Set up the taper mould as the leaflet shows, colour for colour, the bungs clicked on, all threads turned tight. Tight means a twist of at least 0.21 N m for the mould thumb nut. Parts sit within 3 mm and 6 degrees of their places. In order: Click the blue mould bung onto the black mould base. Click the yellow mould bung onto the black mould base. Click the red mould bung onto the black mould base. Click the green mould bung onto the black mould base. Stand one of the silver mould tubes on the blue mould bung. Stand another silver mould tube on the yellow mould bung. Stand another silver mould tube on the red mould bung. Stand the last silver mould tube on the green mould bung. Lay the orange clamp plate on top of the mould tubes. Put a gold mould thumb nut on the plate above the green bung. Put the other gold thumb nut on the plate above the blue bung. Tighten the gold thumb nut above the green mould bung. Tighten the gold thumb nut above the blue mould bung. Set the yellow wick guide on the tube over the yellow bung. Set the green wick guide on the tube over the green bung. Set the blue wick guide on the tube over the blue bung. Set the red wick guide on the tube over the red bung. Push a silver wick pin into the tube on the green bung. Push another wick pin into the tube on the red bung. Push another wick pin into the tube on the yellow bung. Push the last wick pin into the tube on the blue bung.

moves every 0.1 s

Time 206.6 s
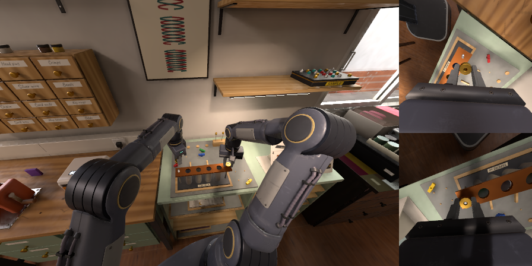C539 R539649362500600499401500513027e559544302 L473634356500600500442500581028e457559282

L498518485500482500500
L499518493499489500500
L499514497500495500500
L500507499
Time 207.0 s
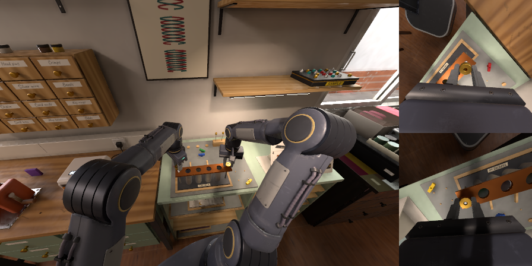C539 R539649362500600499401500513027e559544302 L473641354500600500431500572028e458558280

L500502499
hold
hold
hold
L500503500
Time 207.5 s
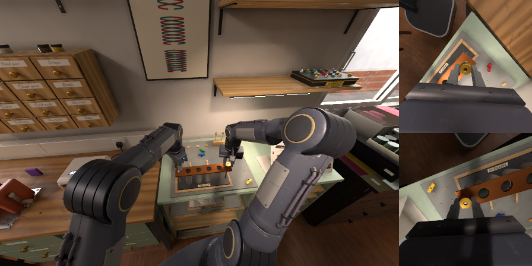C539 R539649362500600499401500513027e559544302 L473642354500600500431500572028e458558281

L500508501
L499509500
L499509499
L500509498
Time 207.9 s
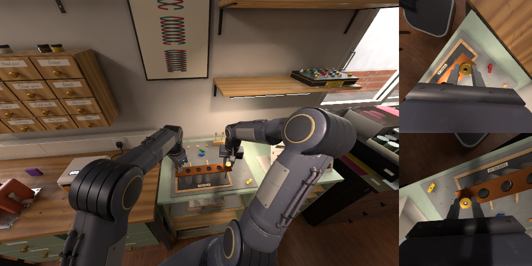C539 R539649362500600499401500513027e559544302 L473645354500600500431500572028e459559282

L500508499
hold
hold
L500499498
hold
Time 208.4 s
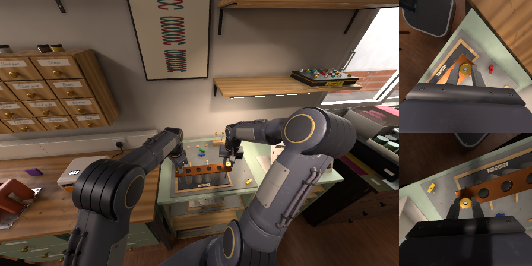C539 R539649362500600499401500513027e559544302 L473648354500600500431500572028e459560283

R500499500501502500500 L500499498500502500500
R500499500501511500500 L500499498500511500500
R500499500501523500500 L499499498500523500500
R500499500501536500500 L499499498500536500500e486501504
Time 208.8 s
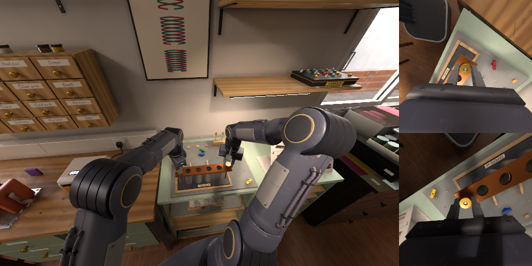C539 R539649362500600500407500537027e559544302 L473648354500600500451500587028e457560283

R500499500500546500500 L499499498500545500500
R500499500500550500500 L499499498500550500500
R500499500501552500500 L499499499500552500500
R500499500500553500500 L499499499500552500500
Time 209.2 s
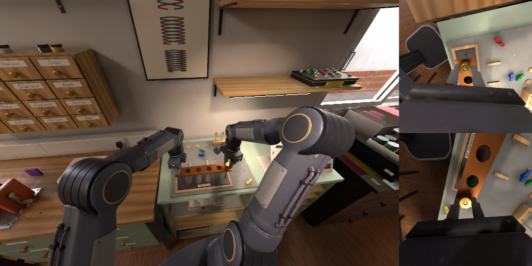C539 R539649362499600500457500590027e558543302 L473648354500600500525500597028e451561284

R500499500500552500500 L499499499500551500500
R500499500500551499500 L499499499500550500500
R500499500500553499500 L499499499500552500500
R500499500500553500500 L499499499500552500500
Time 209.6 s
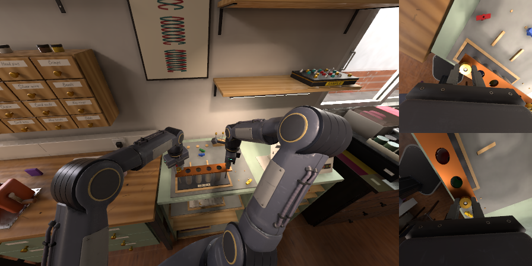C539 R539649362500600500533500594027e556543302 L473648354500600500586500552028e445562286

R500499500500551500500 L500499499500551500500
R500498500500551500500 L500499499500551500500
R500498500500553500500 L500499499500552500500
R500498500500553500500 L500499499500551500500
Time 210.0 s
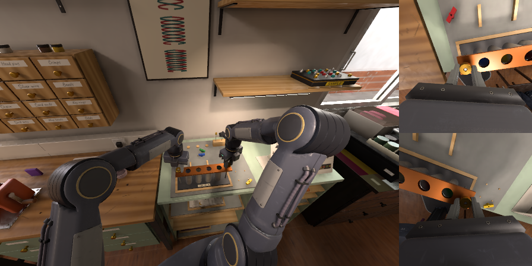C539 R539649362500600500585500553027e555542301 L473648354500600500599501487028e440564287

R500498500500552500500 L500499499500551500500
R500498500500551500500 L500498499500551500500e486509506
R500498500500552500500 L500498499500551500500
R500498500500552500500 L500498499500551499500
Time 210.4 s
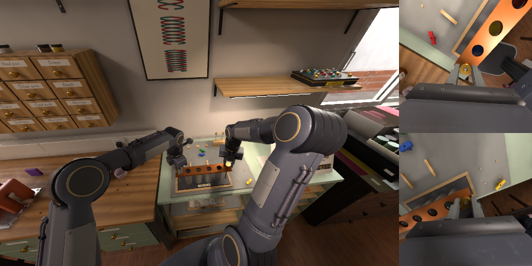C539 R539649362500600500595500469027e553542301 L473648354499600500553501416028e434567289

R500498500500553500500 L501498499500552499500
R500498500500552500500 L501498499500551500500
R500498500501552500500 L501498499500552500500
R500498500501552500500 L501498499500552500500
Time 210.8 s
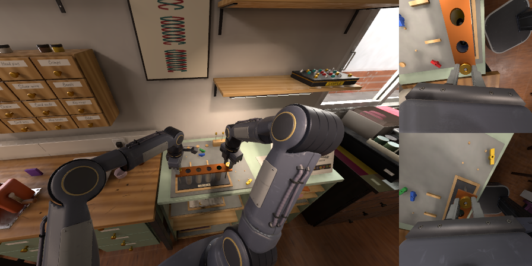C539 R539649362500600500546500411027e552541301 L473648354499600500478500402028e431570291

R500498500500552500500 L501498499500551500500
R500498500501552500500 L501498498499551499500
R500498500501552500500 L501498498499551500500
R500498500500552500500 L500498498500551500500
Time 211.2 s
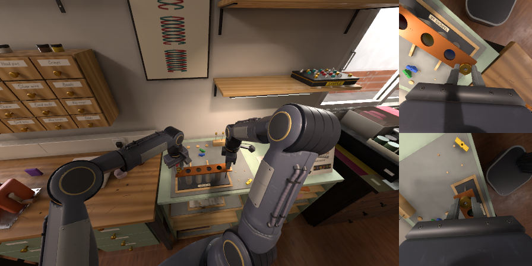C539 R539649362500600500470500405027e550541301 L473648354500600500416500445028e427574292

R500498500500550500510 L500498498500549500510e492511504
R500498500501538500500 L500498498500538500509
R500498500501523500500 L500498498500522500500
R500498500500502500500 L500498498500501500500
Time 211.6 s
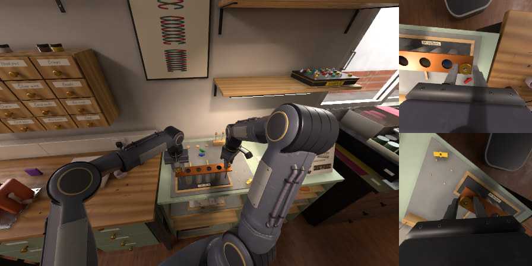C539 R539649362500600500431500428037e549541301 L473648354500600500401500488037e425577293

R500499499500482500500 L500499498500481500500
R499499498500465500500 L499500499500464500500
R499499498500454500500 L499500499500454500500
R499499499500450500500 L500499498500450500500
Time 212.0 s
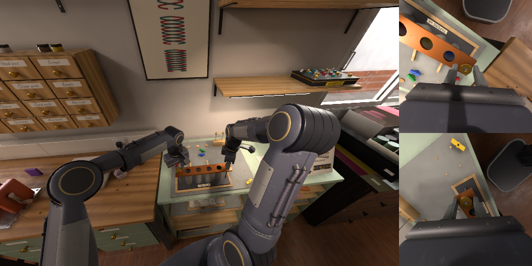C539 R539649362500600500481500402037e550541301 L473648354500600500423500436037e427574293

R500499499501449500500 L500499498500449500500
R500499498501449500500 L500499499500449500500
R500499498500449500500 L499499499500449500500e505495498
R500498499500448499500 L499499498500449500500
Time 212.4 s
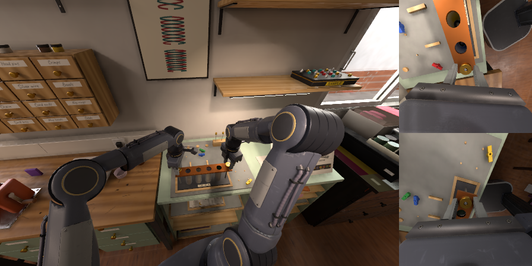C539 R539649362500600500555500416037e551541301 L473648354500600500490500401037e430571291

R499499499500449499500 L499500499500449500500
R499499498500449500500 L500499499501448500500
R500499498500448500500 L500499498500448500500
R500499499500449500500 L500499498500449500500
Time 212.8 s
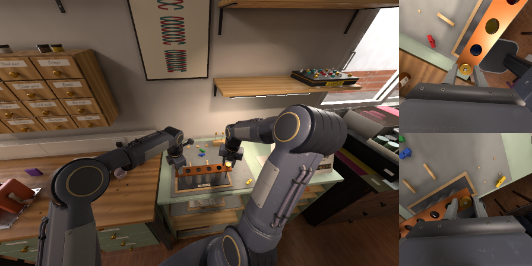C539 R539649362500600500598500480037e553542301 L473648354500600500563500422037e434567289

R500499499500449500500 L500499499500449500500
R500499499500449500500 L500499499500450500500
R499499498500448500500 L499499499500449500500
R499499498501449500500 L499499498500448500500
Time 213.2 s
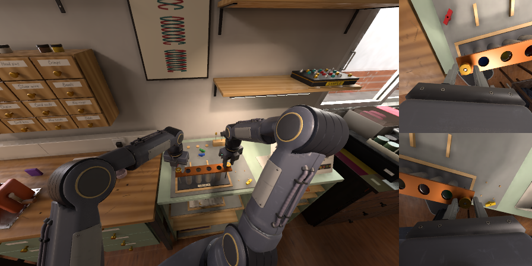C539 R539649362500600500589500545037e554542302 L473648354500600500598500478037e439564288

R500499499501449500500 L500499498500448500500
R500499499500449500500 L500499498500449500500e510497498
R500499499500448499500 L500499499500449500500
R499499499501448500500 L499500499500449500500
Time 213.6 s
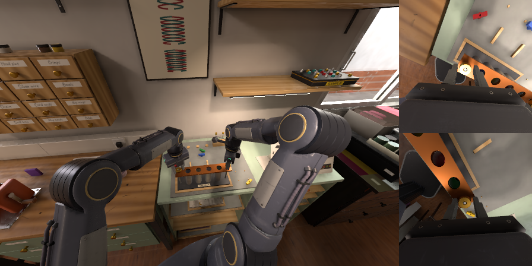C539 R539649362500600500523500597037e556543301 L473648354500600500579500561037e444562286

R499499498500448500500 L500499499500448500500
R500499498500449500500 L500499498500448500500
R500499499501449500500 L499499499500449500500
R500499499501449500500 L499499499500449500500
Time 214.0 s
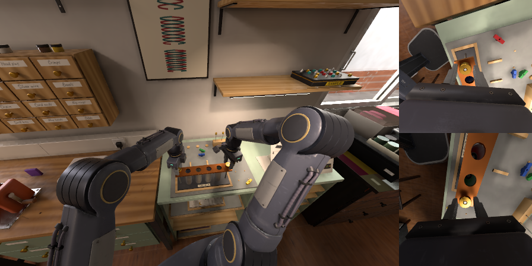C539 R539649362499600500447500585037e557543301 L473648354500600500512500599037e450561284

R499499499500449499500 L500499498500449500500
R499499499500449499500 L500500498500450501500
R500499499500452500487 L499500499500452501487
R500499498500463500500 L500500499500463500500
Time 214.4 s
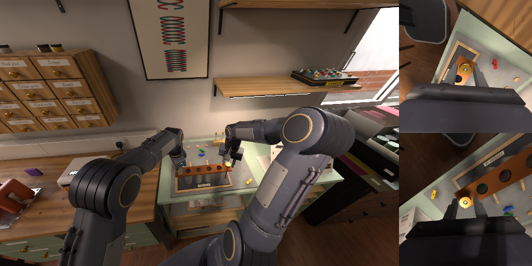C539 R539649362500600500404500528037e558543302 L473648354500600500442500582037e457560283

R500500498500476500500 L500500498500476500500
R499500498500489500500 L499499498500489500500
L499499499
hold
R500499499500500500500
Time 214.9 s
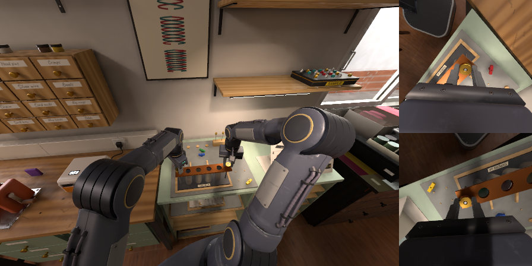C539 R539649362500600500401500513028e559544302 L473648354500600500431500572029e459560283

L500499498501500500495
hold
L500499498500500500500
hold
hold
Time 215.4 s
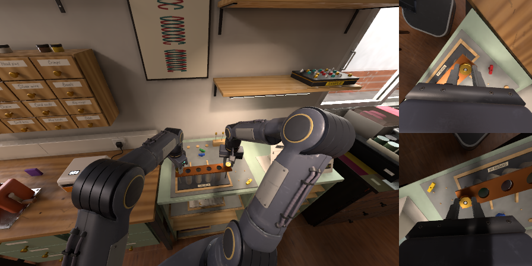C539 R539649362500600500401500512028e559544302 L473648354500600500431500572029e459560282

R500499499501511500500 L500499498500511500500
R500499499501524500500 L500499498500524500500
R500499499500537500500 L500499498500537500500
R500499499500546500500 L499499498500547500500e483502505
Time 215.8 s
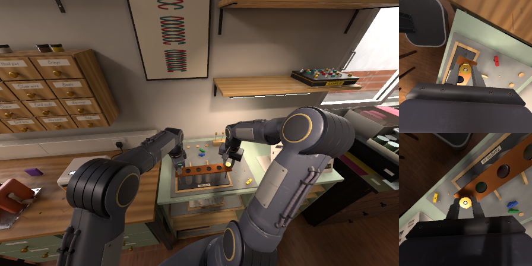C539 R539649362500600500415500552028e558543302 L473648354500600500466500594029e456560283

R499499499500549500500 L499499498500550500500
R499499499500552500500 L499499499500552500500
R499499499500552500500 L500499499500552500500
R499499499500551500500 L500499499500552500500
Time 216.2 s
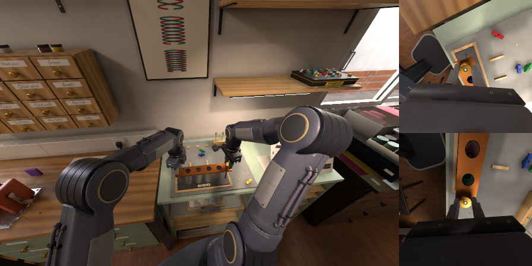C539 R539649362500600500476500597028e557543302 L473649354499600500543500590029e449561285

R499499499500550500500 L500499499500550500500
R499499500500551500500 L500499499500550499500
R499499500500551500500 L500499499500551499500
R499499500500551500500 L500499499500551500500
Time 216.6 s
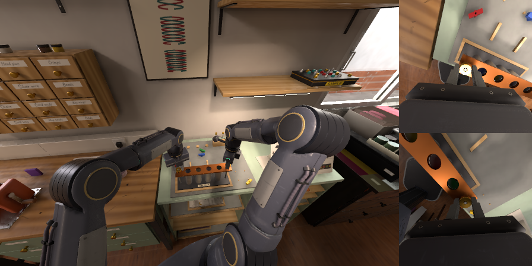C539 R539649362500600499551500586028e555542302 L473649354500600500594500535029e443563286

R499499500501551500500 L500499499500550500500
R499499501501552500500 L500498499500551500500
R499499501501551501500 L500498499500551500500
R499499501501550500500 L500498499500551500500
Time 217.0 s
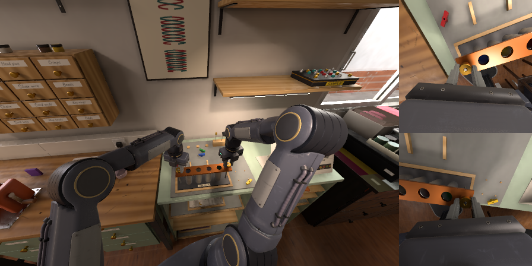C539 R539649362500600500597500526027e554542302 L473649354500600500591500459029e439565288

R500499500500552500500 L500498499500552500500e486509505
R500499499500551500500 L500498499500551500500
R500499499500552500500 L500498499500552499500
R500499499501551500500e500500500 L500498499500551499500
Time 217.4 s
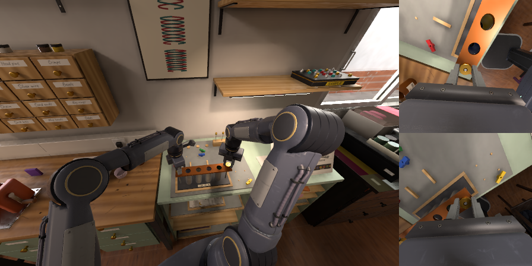C539 R539649362500600500587500451027e552542302 L473649354500600500536500407029e433568290

R500499499501550500500 L500498499500550500500
R499498499500552500500 L500498499500552500500
R499498499500552500500 L500498499500551499500
R499498499501552500500 L500498499500552499500
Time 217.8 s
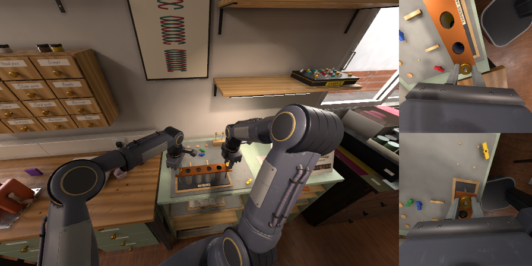C539 R539649362500600500526500403027e551541301 L473649354500600500460500409029e429571291

R499498500501551500500 L500498499500551500500
R499498500500550500500 L500498498500550500500
R499498500501550500500 L500498498500550500500
R499498500501550500510 L500498498500550500510
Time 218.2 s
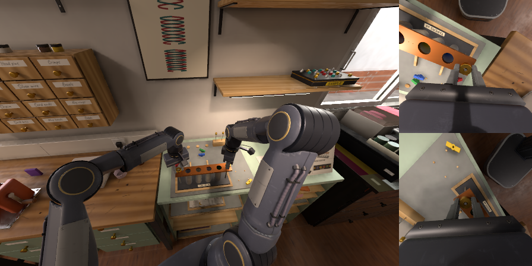C539 R539649362500600499452500412027e550541301 L473649354500600500407500462029e426575293

R499498500501538500500 L500498498500538500508e493509504
R499498500501521500500 L500498498500521500500
R500498500501500500500 L500498498500500499500
R500500499500481500500 L500499498500481500500
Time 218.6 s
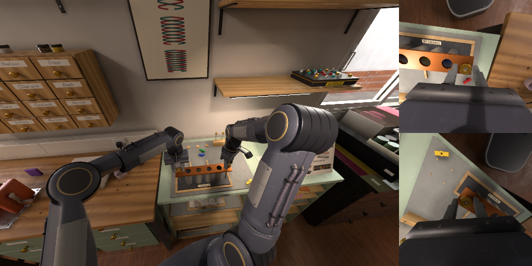C539 R539649362500600500436500423037e549541301 L473649354500600500402500481037e424577294

R500500498500465500500 L499499499500465500500
R500499498500454500500 L499499499500453500500
R500499498500449500500 L500499499500449500500
R499499499500449500500 L500500498500450500500
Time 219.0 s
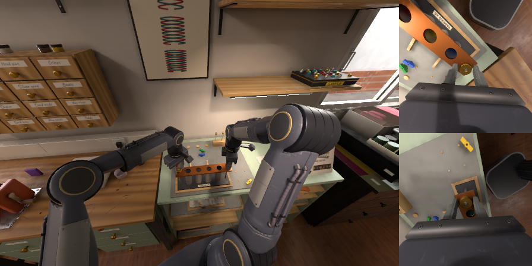C539 R539649362500600500490500401037e550541302 L473648354500600500430500429037e427574292

R499499499500449500500 L499499499500449500500
R500498499500450500500 L499499499500449500500
R500499499500448500500 L500499499500448500500e507495498
R500499498501449500500 L500499498500450500500
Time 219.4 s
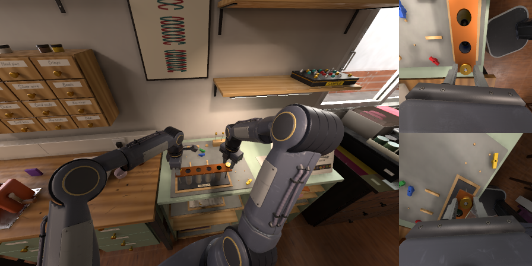C539 R539649362500600500571500429037e552542302 L473649354500600500510500401037e431570291

R499499498501449500500 L499499498500450500500
R499499499500450500500 L500499498500450500500
R500499499500449500500 L500500499500449500500
R500499499500449500500 L500500499500449500500
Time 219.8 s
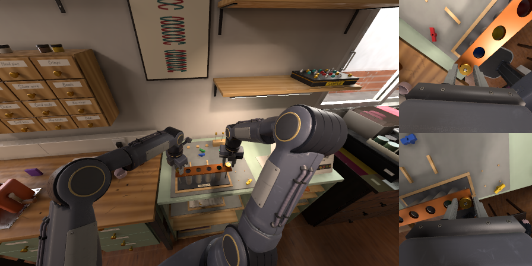C539 R539649362499600500600501499037e554542301 L473649354500600500577500436037e435567289

R500499498500449499500 L499499498500449500500
R499499498500449499500 L499498498500449500500
R499499498500449500500 L500499499500449500500
R500499499500449500500 L500499499500449500500
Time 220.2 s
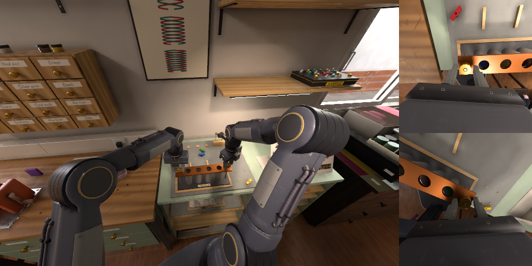C539 R539649362500600500572500569037e555542302 L473649354500600500600500508037e440564287

R500499499501450500500 L500499499500450500500e509497498
R499499499501449500500 L499499498500449500500
R500499499500449500500 L499500498500449500500
R500499499500448500500 L500499499500449500500
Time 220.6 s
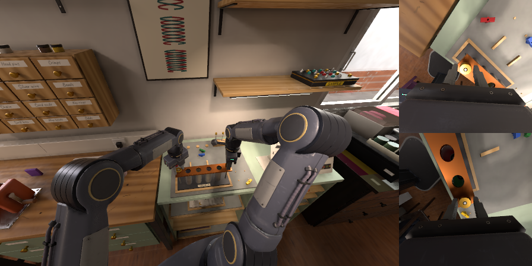C539 R539649362500600500502500600037e556543302 L473649354500600500565500576037e445562286

R500499499500449500500 L500499499500449500500
R499499498500450500500 L500499499500449500500
R499499498501449500500 L499500498500449500500
R500499499501450500500 L499500498500450501500
